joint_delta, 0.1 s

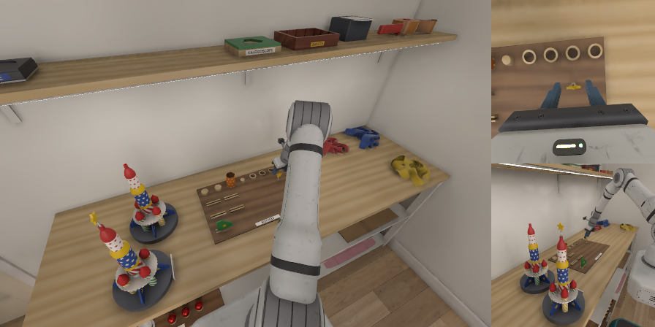R joints 37 52 88 27 26 -59, 622 -361 864, 34 -1 -94, -2 -100 0, 48. Torso joints 547. Camera 0 115 1586, 68 -31 -66, -42 -91 0

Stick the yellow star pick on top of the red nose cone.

R500521495516485483500
